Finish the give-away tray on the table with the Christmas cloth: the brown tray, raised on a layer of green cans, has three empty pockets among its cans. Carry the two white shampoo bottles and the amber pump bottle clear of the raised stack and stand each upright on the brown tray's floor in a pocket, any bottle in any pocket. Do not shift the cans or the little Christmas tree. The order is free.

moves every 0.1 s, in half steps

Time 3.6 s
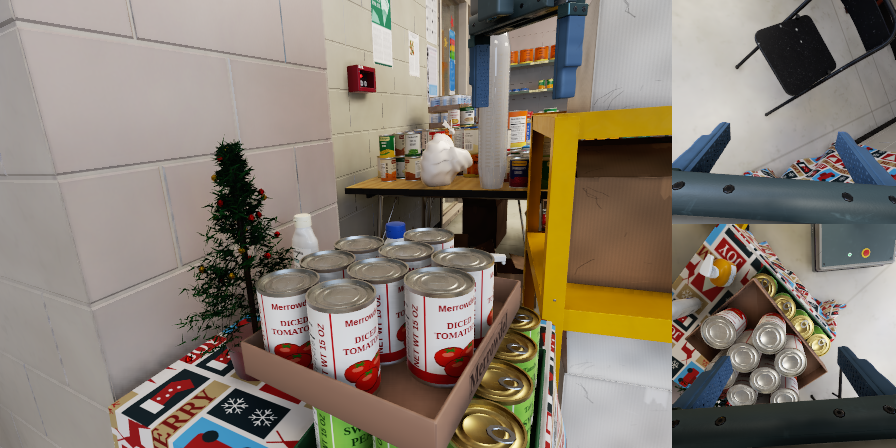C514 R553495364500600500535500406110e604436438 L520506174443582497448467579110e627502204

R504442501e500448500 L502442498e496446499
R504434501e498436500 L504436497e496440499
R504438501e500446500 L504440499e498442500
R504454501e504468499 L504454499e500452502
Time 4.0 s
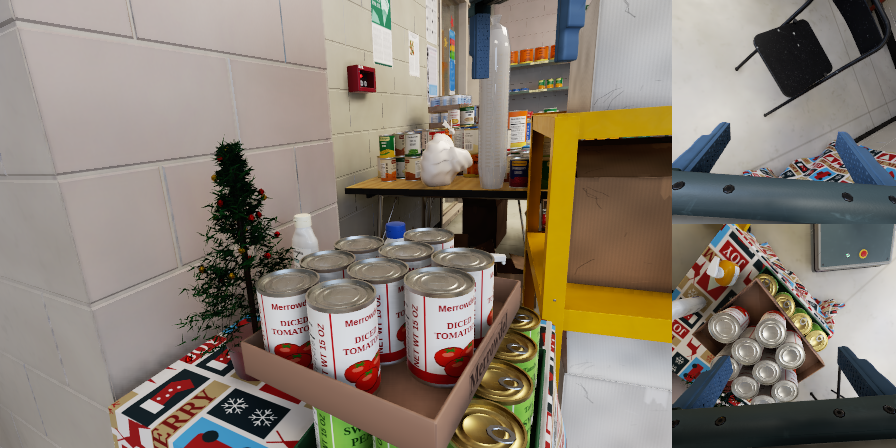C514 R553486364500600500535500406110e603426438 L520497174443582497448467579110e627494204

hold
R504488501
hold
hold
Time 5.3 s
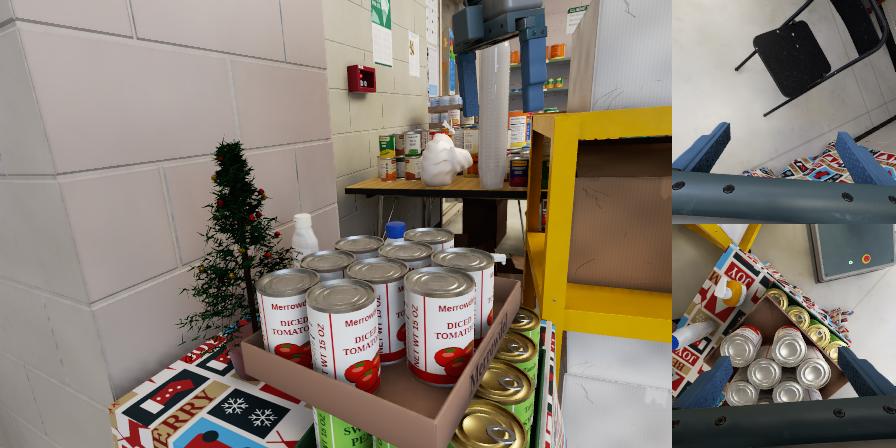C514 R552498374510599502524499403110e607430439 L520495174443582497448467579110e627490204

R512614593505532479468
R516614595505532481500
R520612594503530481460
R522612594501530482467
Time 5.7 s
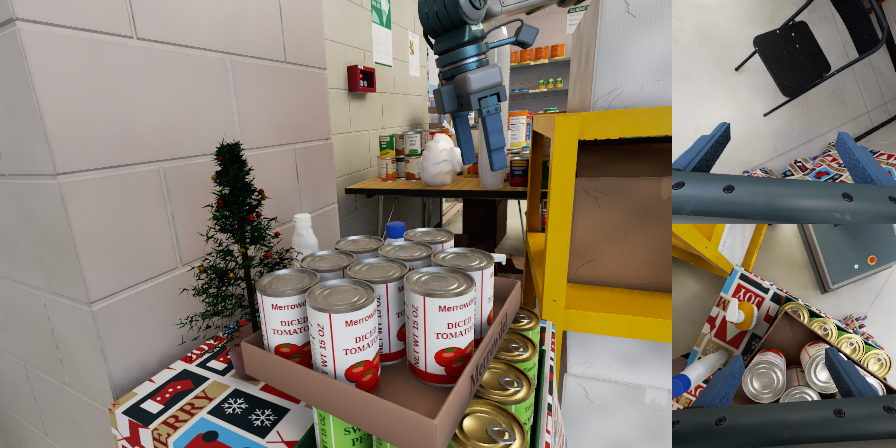C514 R553518390522597501505500400073e613440438 L520495174443582497448467579110e627490204

R524610595501530484500
R528608595501532484500
R530606596499532484500
R534600594500532486500
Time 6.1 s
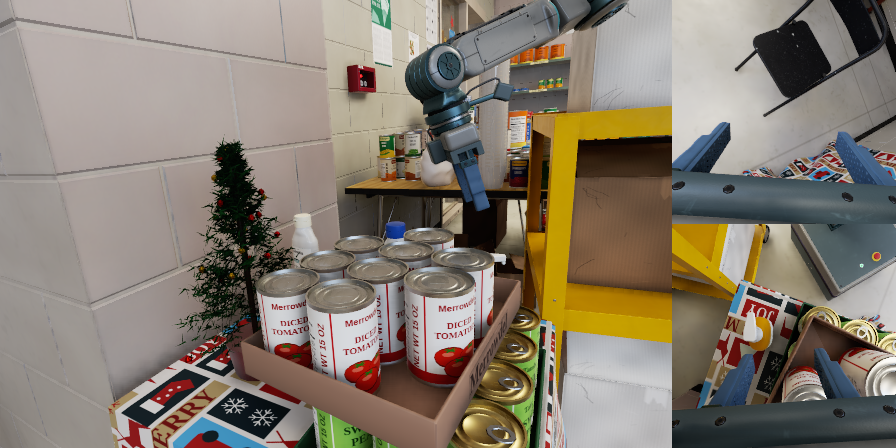C514 R556536404531595496488500401062e619451435 L520495174443582497448467579110e627490204

R533594588498530488500
R530582568498522490500
R526568544499516494500
R518544523
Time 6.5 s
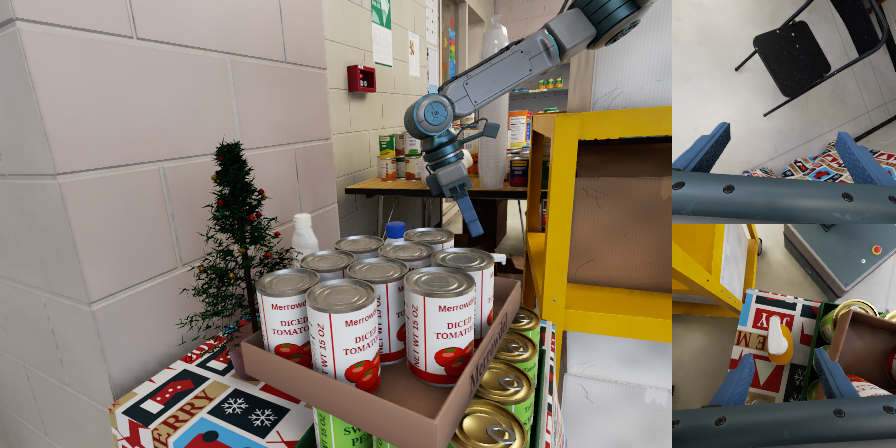C514 R560550416536593490475499403062e622459431 L520494175443582497448467579110e627490204

hold
hold
hold
hold
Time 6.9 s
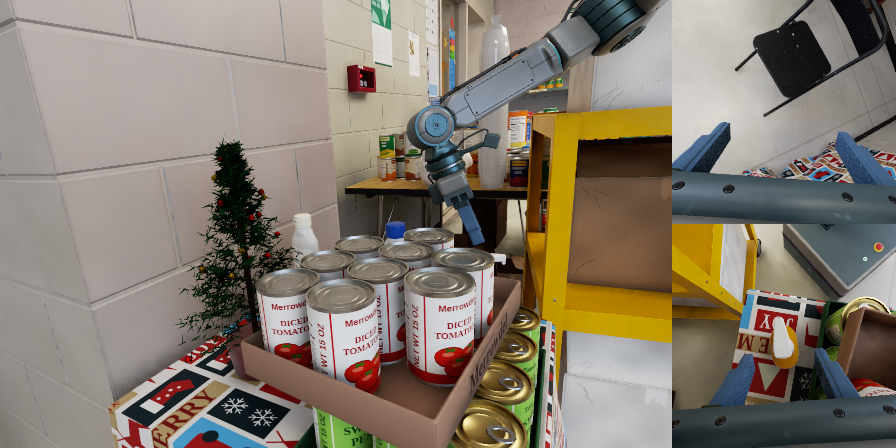C514 R562553418536593490473500404062e623461430 L520495174443582497448467579110e627490204

hold
hold
R502494500
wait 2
R504494499
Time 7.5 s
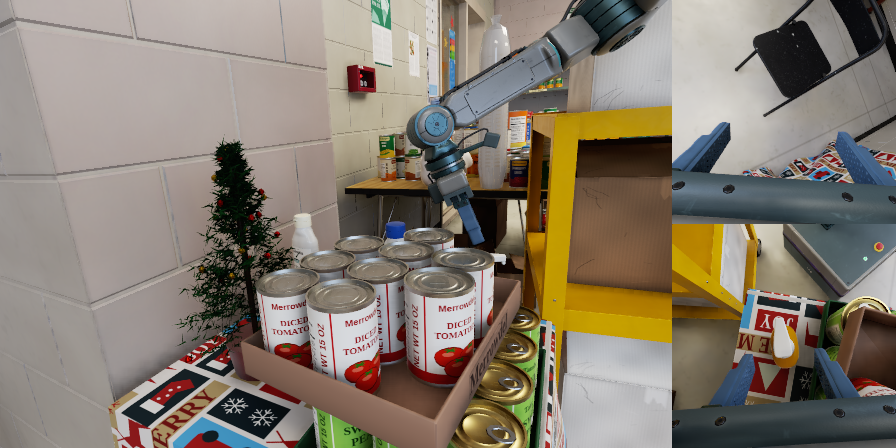C514 R562552418536593490473500404062e623461430 L520495174443582497448467579110e627490204

hold
hold
hold
R506518499
R508542499
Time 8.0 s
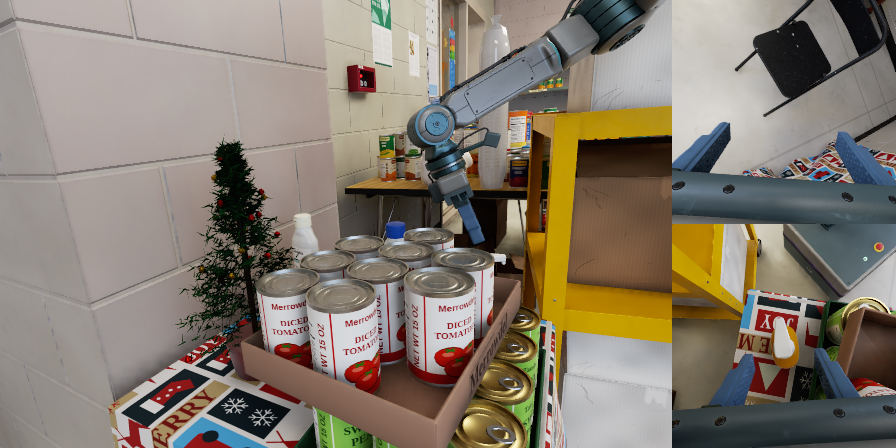C514 R562553418536593490473500404062e623461431 L520495174443582497448467579110e627490204

R514568498
R516582497
R517582495
R517574495502500498500
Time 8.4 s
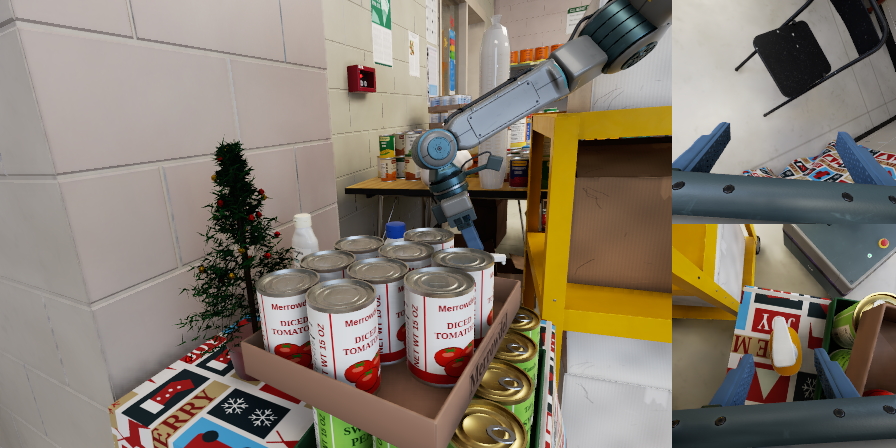C514 R563562418536593489473500404062e624471424 L520495174443582497448467579110e627490204

R515558495
R512544496
R508526497
hold
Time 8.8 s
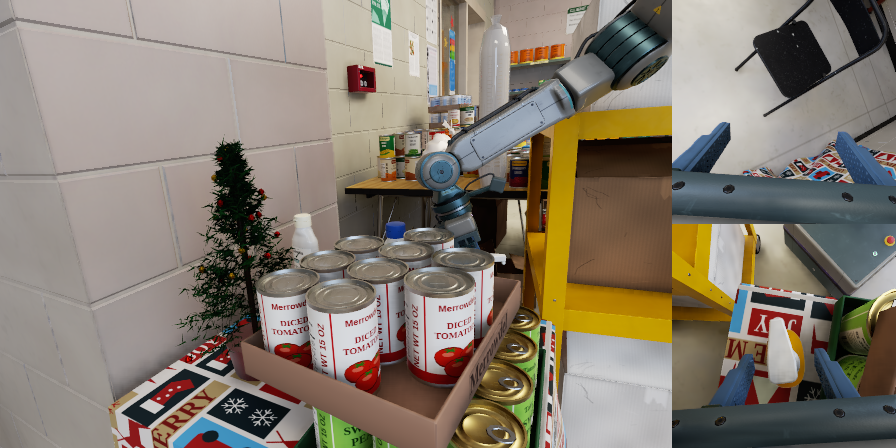C514 R565572417538592490473500404062e624477418 L520495174443582497448467579110e627490204

hold
R502498500500500502467
hold
hold
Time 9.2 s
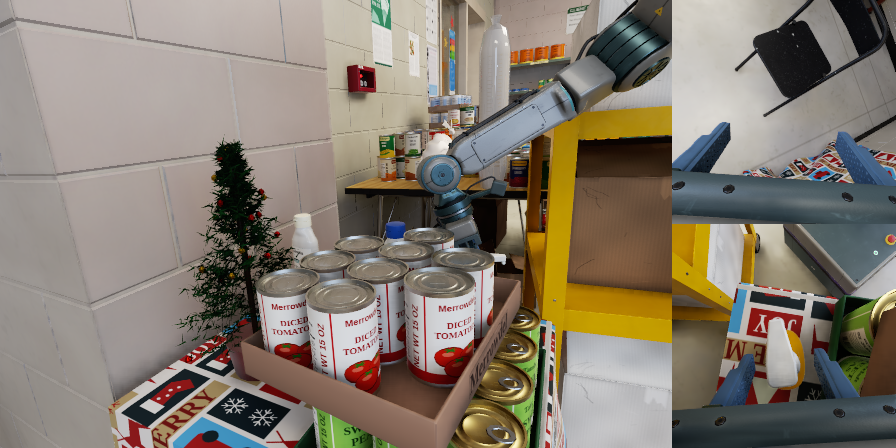C514 R565573417537592490473500404051e624478418 L520495174443582497448467579110e627490204

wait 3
R502496500500500500495
hold
hold
R502476500500494500500
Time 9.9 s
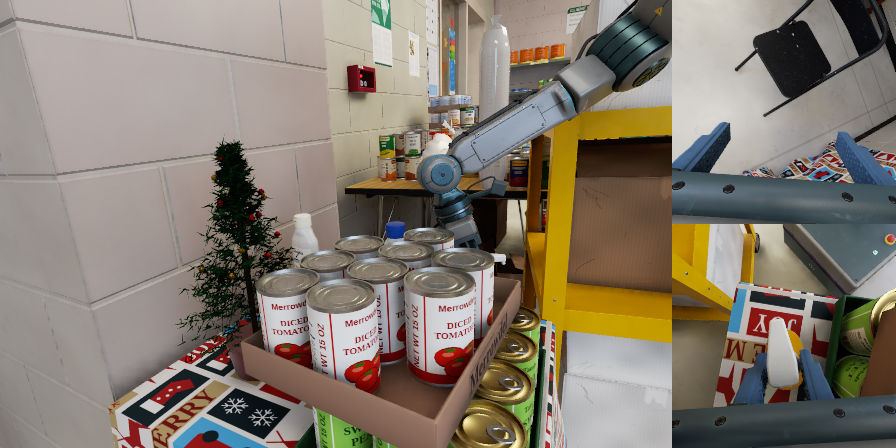C514 R565573417537592490473500404032e624478418 L520495174443582497448467579110e627490204

R502454502500488500500
R501432504500476500500
R499420506500468500500
R495416507500458500500
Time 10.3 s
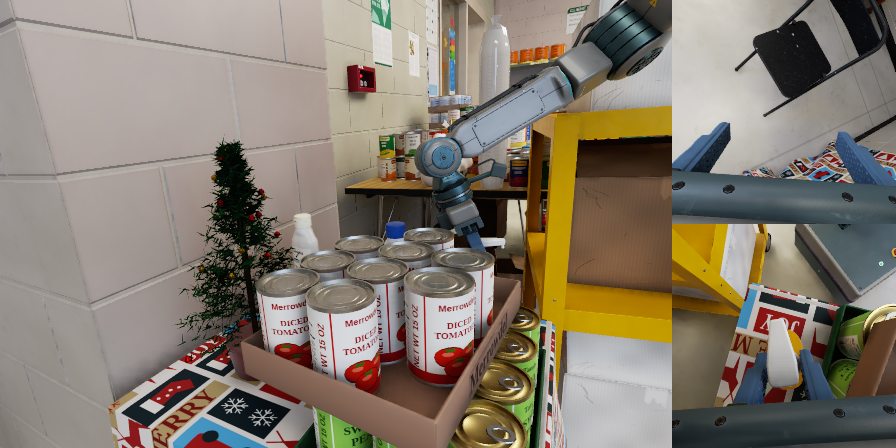C514 R565564418538592494485500401032e625472423 L520495175443582497448467579110e627490204

R493416507500454500500
R491414508500450500500
R487412508500450500500
R485408507500450500500
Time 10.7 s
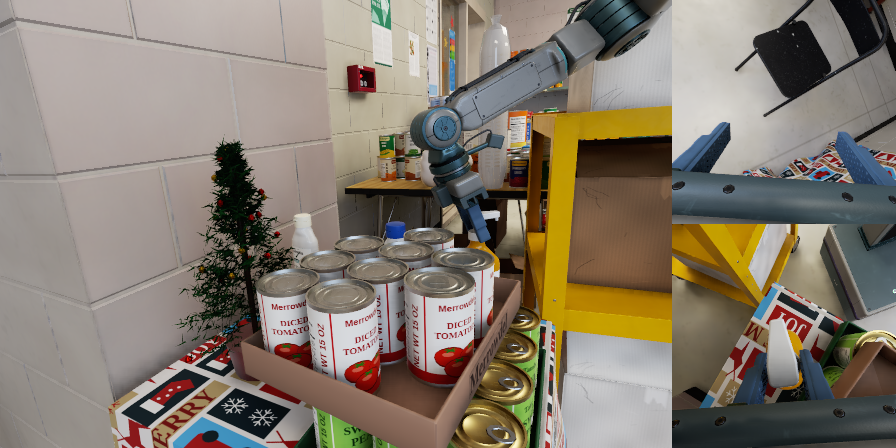C514 R563552419538592504511500401032e624463429 L520495174443582497448467579110e627490204

R483408505500450500500
R484408503500450500500
R484410501500450500500
R485412496500450500500
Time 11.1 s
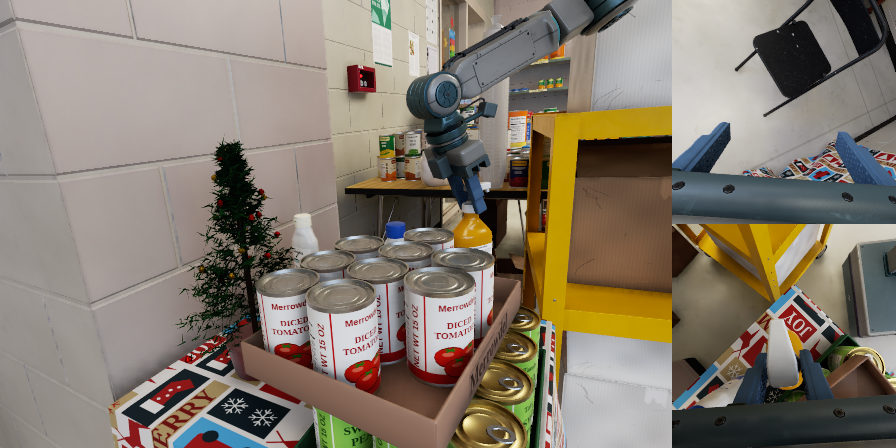C514 R560538420535593514537500407032e621452435 L520495175443582497448467579110e627490204

R486418490500450500500
R491428483500448498500
R496440476500448498500
R501452469500450500500
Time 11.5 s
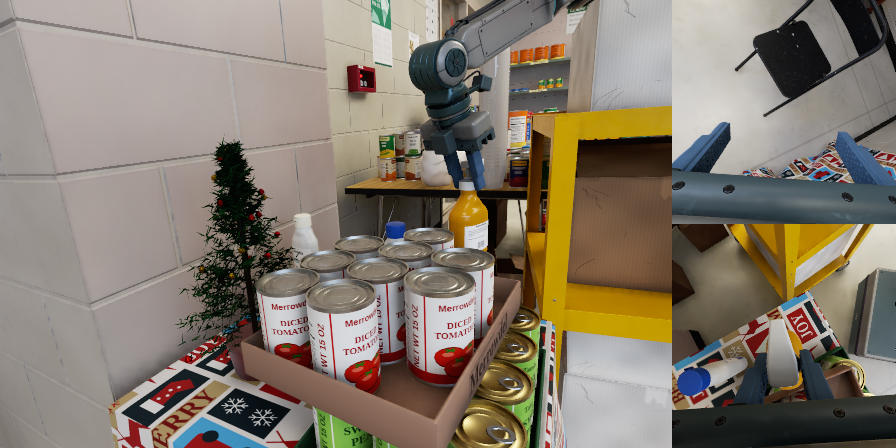C514 R558528417531592523561500421032e616439439 L520495174443582497448467579110e627490204

R504462465500450500500
R507470460500450500500
R511478456500450500500
R510486452500450500500
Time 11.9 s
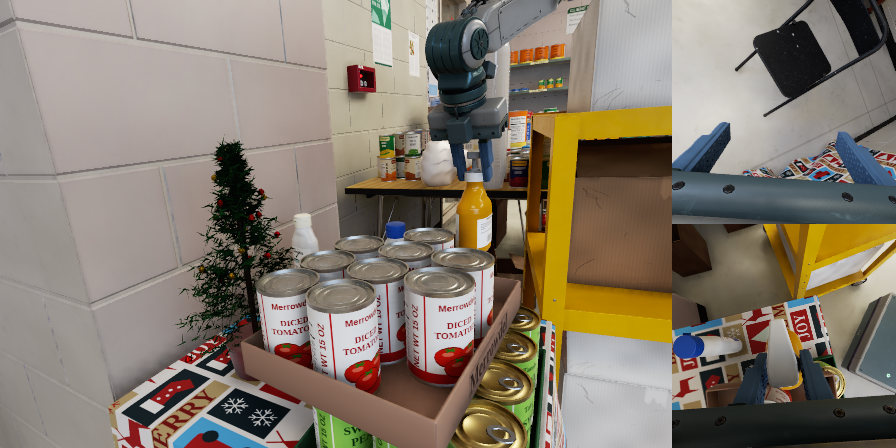C514 R559524412523592531580500439032e615436440 L520495174443582497448467579110e627490204

R507492448500450500500
R505496446500450500500
R501498445500450500500
R499500445500450500500
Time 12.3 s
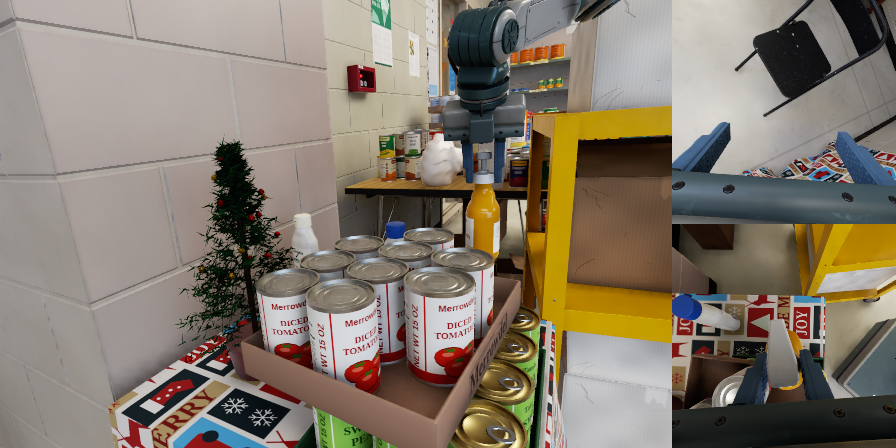C514 R559524404515592536593500463032e619445437 L520495174443582497448467579110e627490204

R495500444500450500500
R490500443500450500500
R488500443500450500500
R486498441500452502500
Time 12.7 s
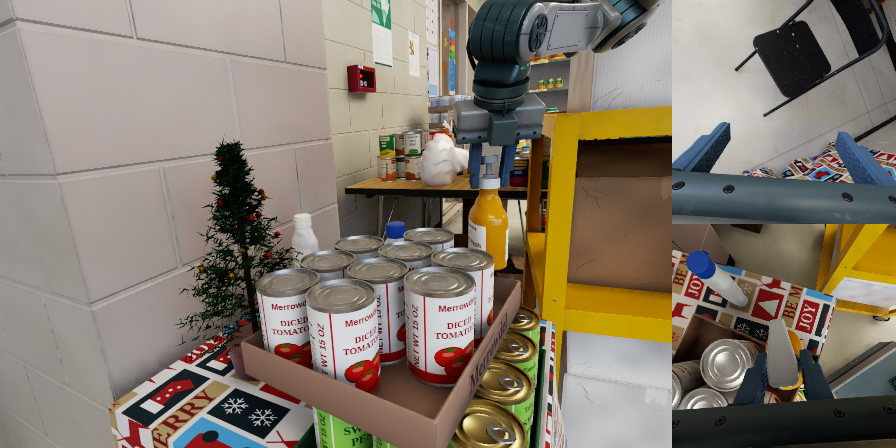C514 R557525395505592538599499489032e624460431 L520495174443582497448467579110e627490204

R485496446500454502500
R486494454500462500500
R490494463500470500500
R494496477
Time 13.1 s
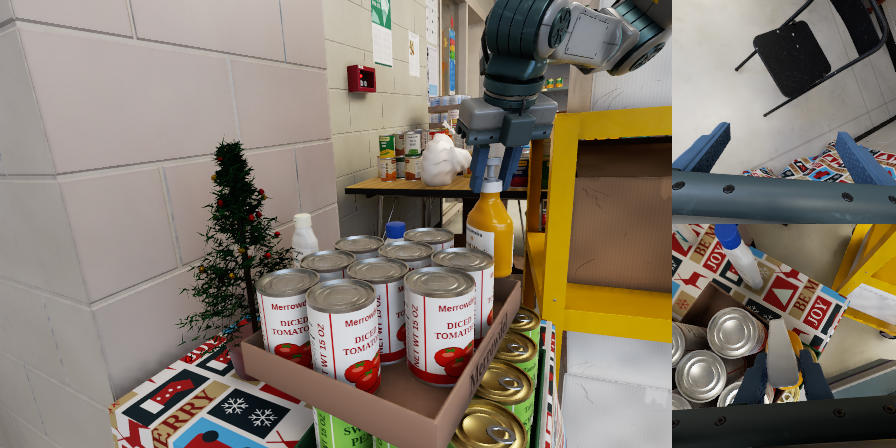C514 R555525389498592539600500507032e627471425 L520495174443582497448467579110e627490204

hold
hold
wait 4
R504496497
hold
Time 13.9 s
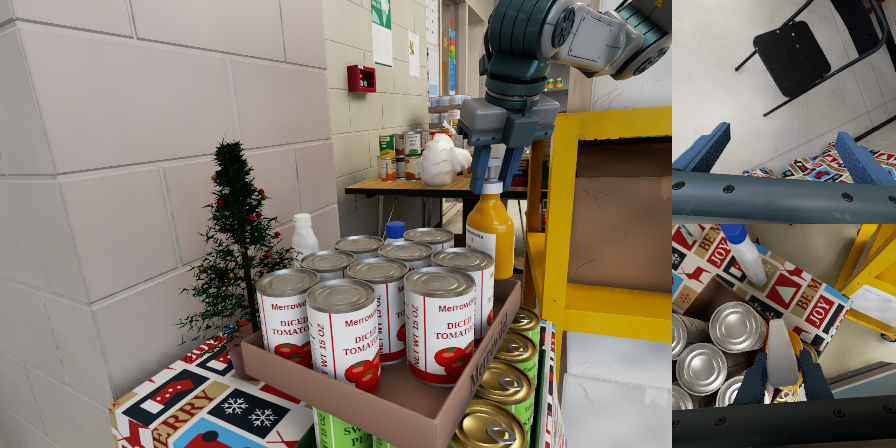C514 R554525387496592538599500511032e627473423 L520495174443582497448467579110e627490205

hold
hold
R495504497500498500500
R487516494
R483534493
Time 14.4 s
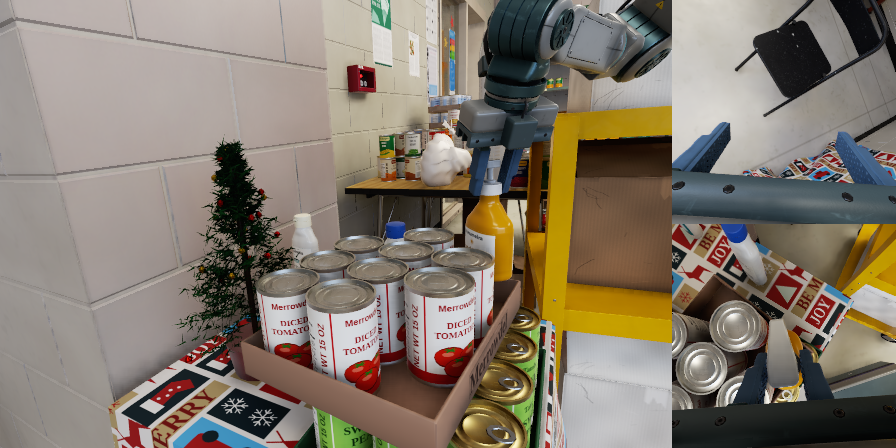C514 R554526387496592538599500512032e627474422 L520495175443582497448467579110e627490205

R483546495500498500500
R489554496
R495554497
R502546498
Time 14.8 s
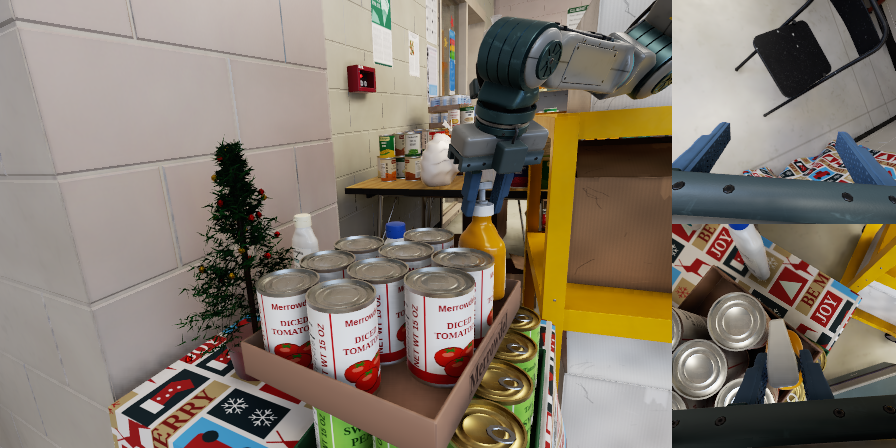C514 R551534387496592538599499512032e629482415 L520495174444582497448467579110e627490205

R504538497
R504532499
R504528497500500500530
hold
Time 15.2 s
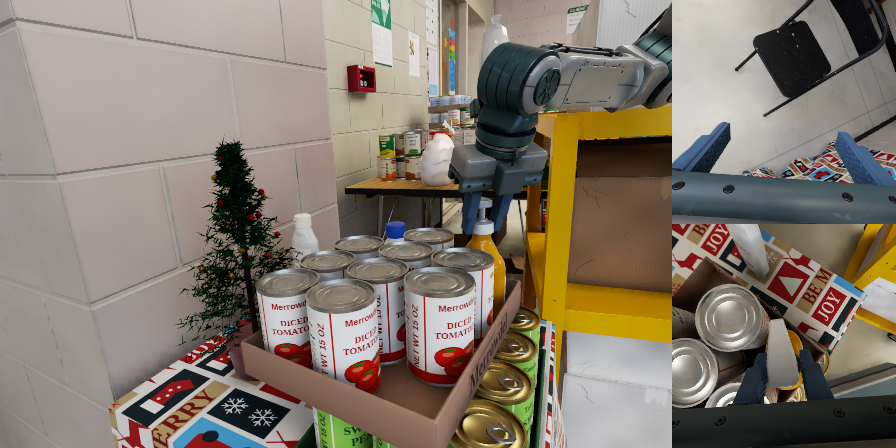C514 R551539387496592538599499512032e632486411 L520494174443582497448467579110e627490205

R502508500
hold
hold
hold
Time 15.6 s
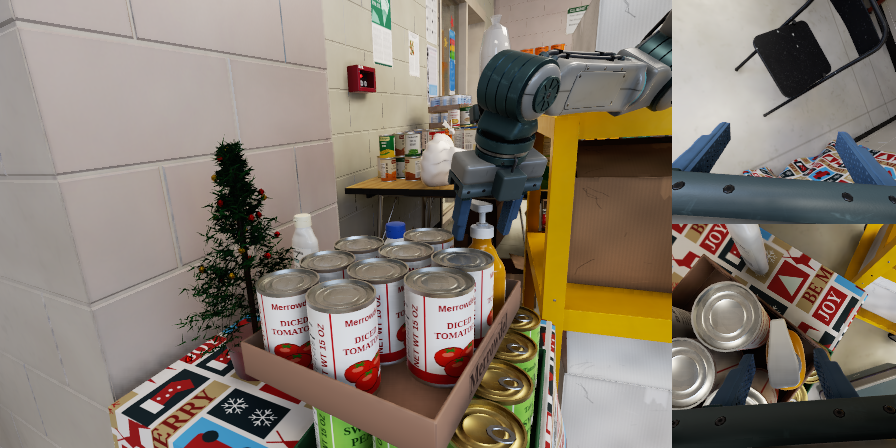C514 R551541387496592538599499512062e632487410 L520495174443582497448467579110e627490205

hold
hold
R503476495
R504456499
R501440520502504502500
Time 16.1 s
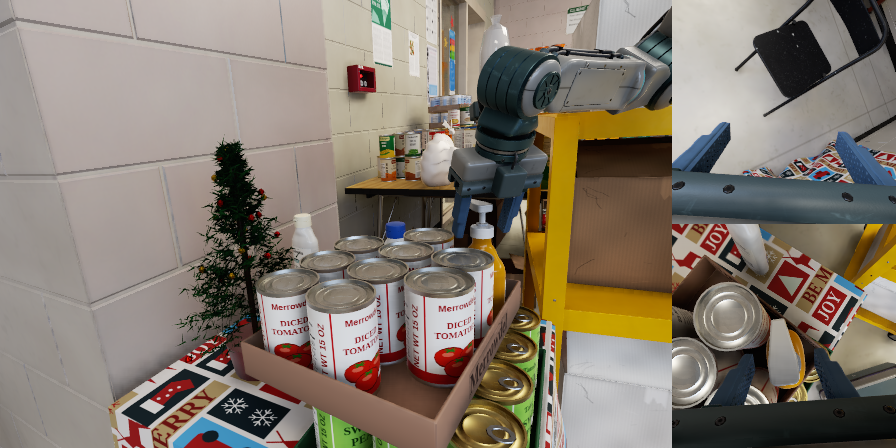C514 R551539386496592538599499512062e631486411 L520495174443582497448467579110e627490205

R498440549504508501500
R492466583504514501500
R481496607504518501506
R463510620502520502500
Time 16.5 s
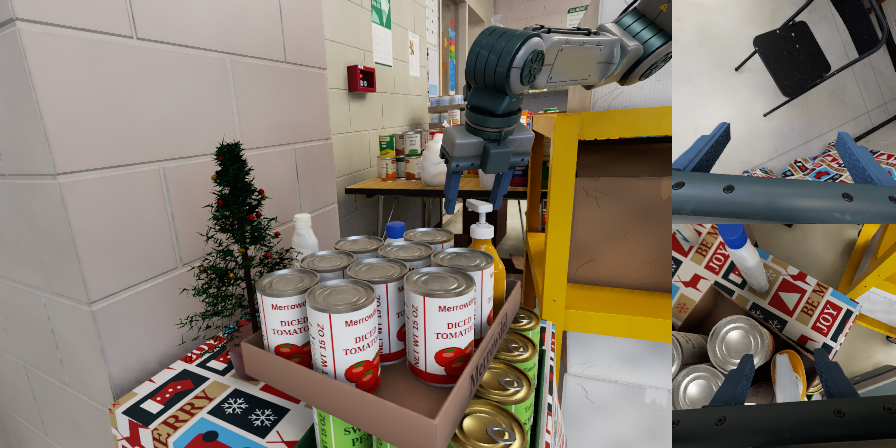C514 R550533396497592540600500507062e627474423 L520495174443582497448467579110e627490205

R445512621500522502510
R433508619498520502500
R426510616496520501500
R431514617496518501500
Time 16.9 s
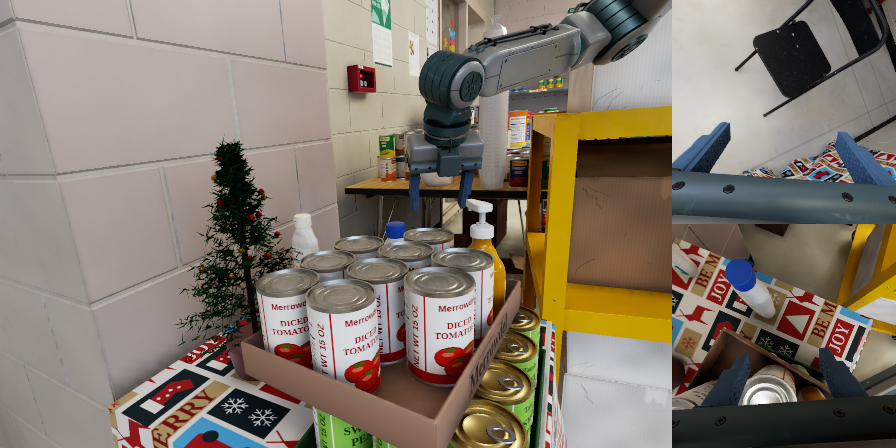C514 R541536415502592540600500496072e621465428 L520495174443582497448467579110e627490204

R435518618494516501500
R441516617494516501500
R450516612494514503500
R462520590496512503500
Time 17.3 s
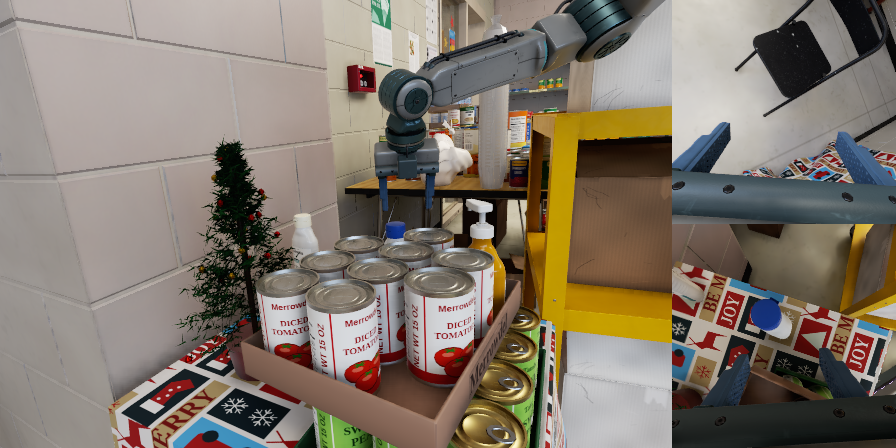C514 R530539433505593536599500487072e614464426 L520495175443582497448467579110e627490204

R476526565
R490522536
hold
R503502506500500500500
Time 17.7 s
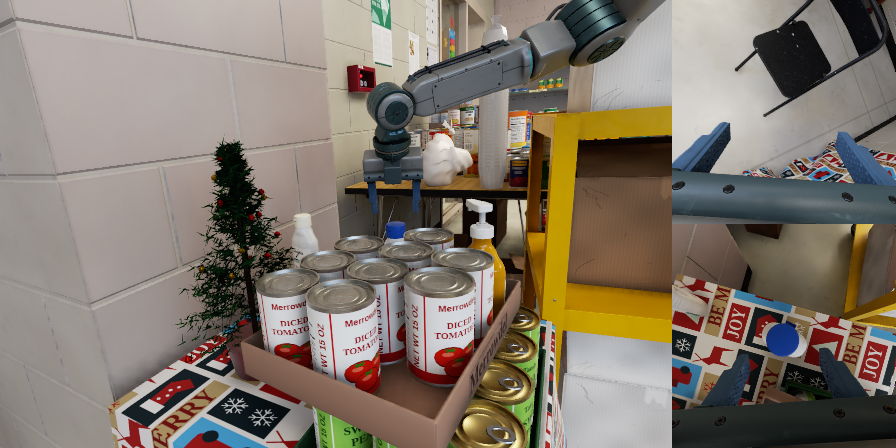C514 R527543441506593535599500483072e611466424 L520495174443582497448467579110e627490204

R502498502
hold
hold
R503512506
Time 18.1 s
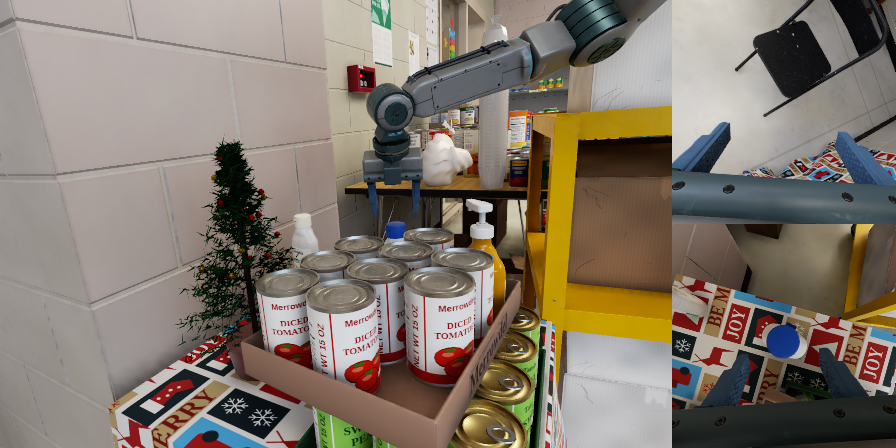C514 R527543441506594535599500483072e611466424 L520495174443582497448467579110e627490204

R504528512
R505546517
R506556521
R506554521
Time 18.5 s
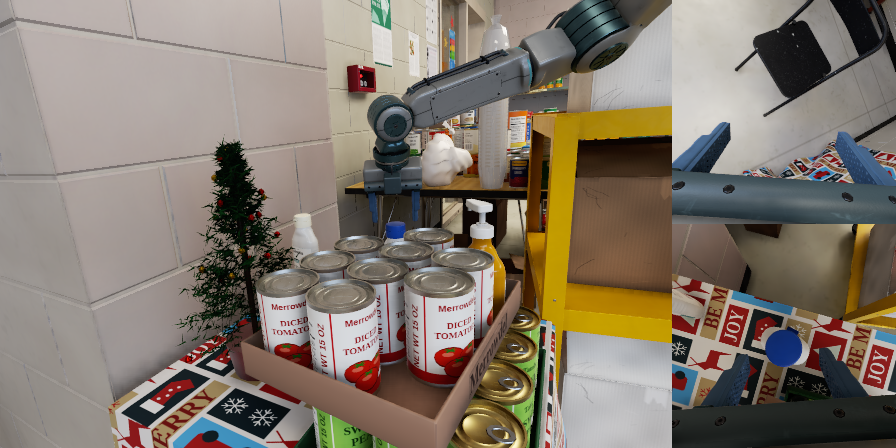C514 R527548443506594535599500483072e611469421 L520495174443582497448467579110e627490204

R507546517
R506536513
R506526509
R503516506
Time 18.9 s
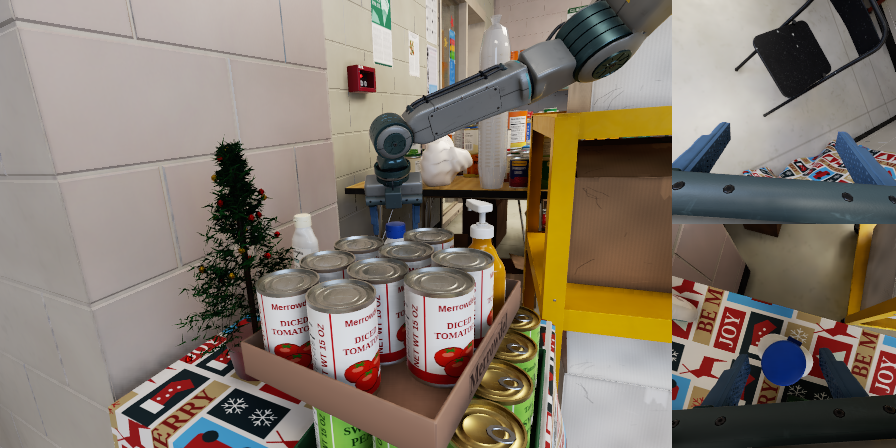C514 R528555446506594535599500483072e609473418 L520495174443582497448467579110e627490204

hold
hold
R502498500502500500467
R504496499
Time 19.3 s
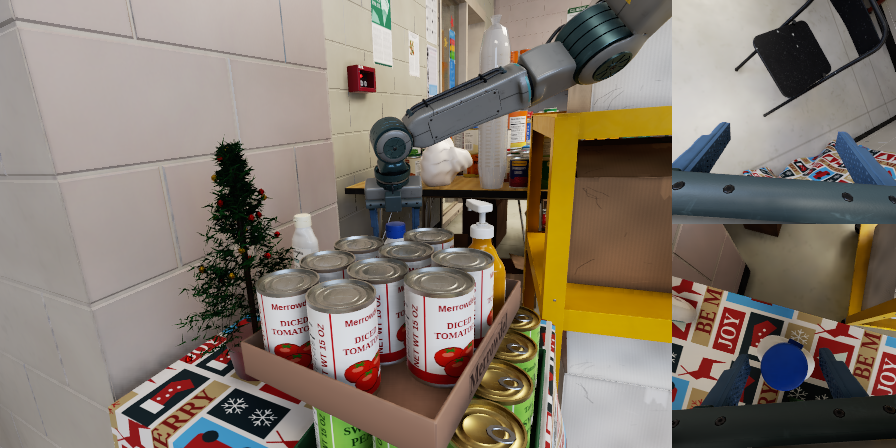C514 R528557447506593535599500483072e609474417 L520495174443582497448467579110e627490204

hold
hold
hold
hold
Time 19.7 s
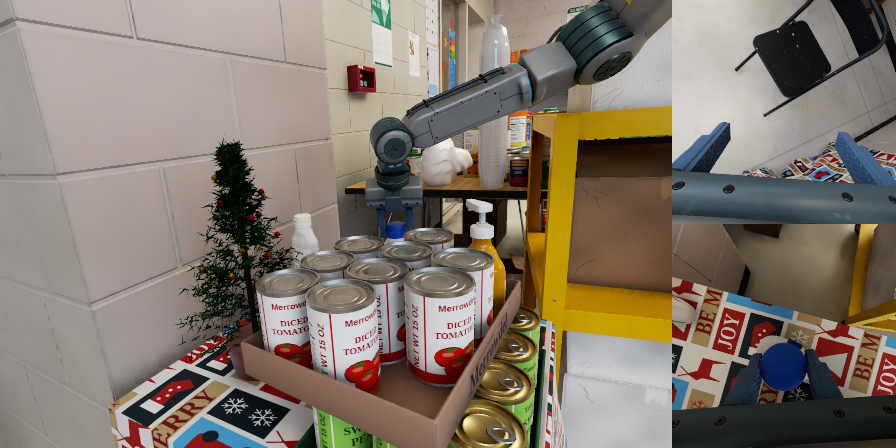C514 R528557447506593536599500483043e609474417 L520495174443582497448467579110e627490204

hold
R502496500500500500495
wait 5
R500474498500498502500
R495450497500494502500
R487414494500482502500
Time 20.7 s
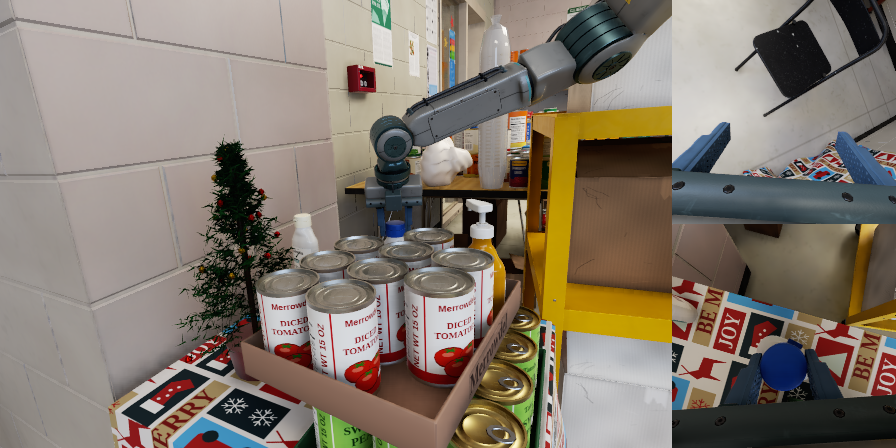C514 R528557447506593535599500484043e610473418 L520495175444582497448467579110e627490204

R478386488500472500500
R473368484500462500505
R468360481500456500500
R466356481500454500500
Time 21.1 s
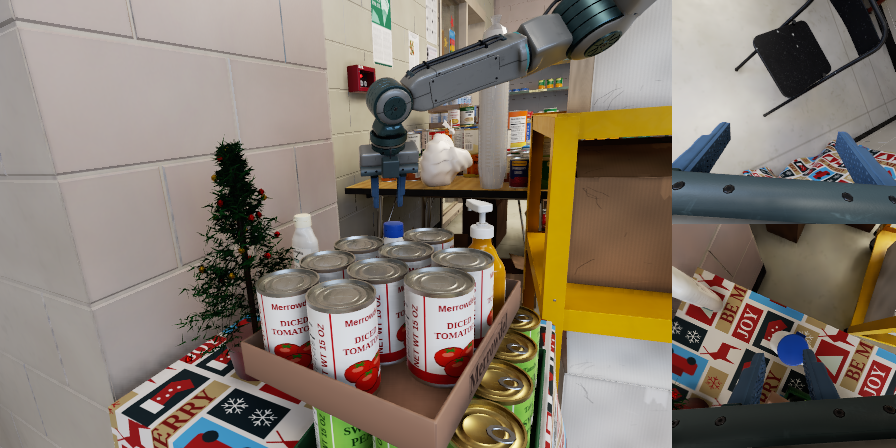C514 R524540446500593536600501498039e611461427 L520494174443582497448467579110e627490204

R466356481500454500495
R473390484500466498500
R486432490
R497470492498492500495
